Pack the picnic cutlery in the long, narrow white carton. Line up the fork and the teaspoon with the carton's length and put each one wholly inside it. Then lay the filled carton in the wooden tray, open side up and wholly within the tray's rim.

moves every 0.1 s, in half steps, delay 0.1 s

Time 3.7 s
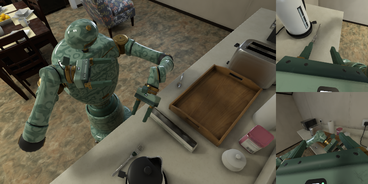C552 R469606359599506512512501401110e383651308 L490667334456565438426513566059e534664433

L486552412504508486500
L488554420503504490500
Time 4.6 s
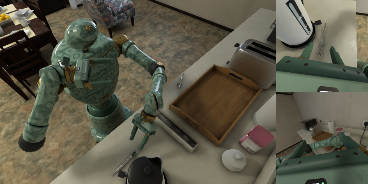C552 R469606359599506512512501401110e383651308 L487682312459571443432517571056e519663413

L499500498500500500488
L486510486
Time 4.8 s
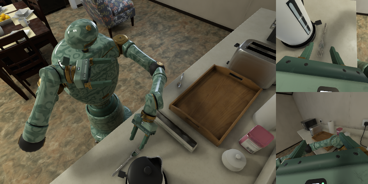C552 R469606358599506512512501401110e383651308 L487682312459571443431517571053e519663413

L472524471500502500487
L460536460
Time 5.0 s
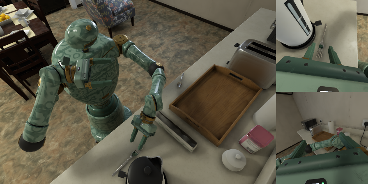C552 R469606359599506512512501401110e383651308 L484685309458571443432517571031e516664410

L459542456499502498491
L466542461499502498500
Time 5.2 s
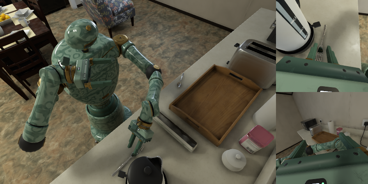C552 R469606358599506512512501401110e383651308 L480689304458571444433517572022e511665406

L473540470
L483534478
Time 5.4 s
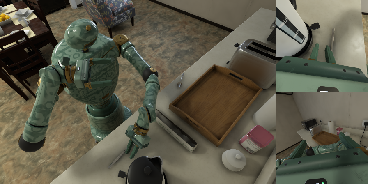C552 R469606358599506512512501401110e383651308 L478693302458571444433517572022e509665404

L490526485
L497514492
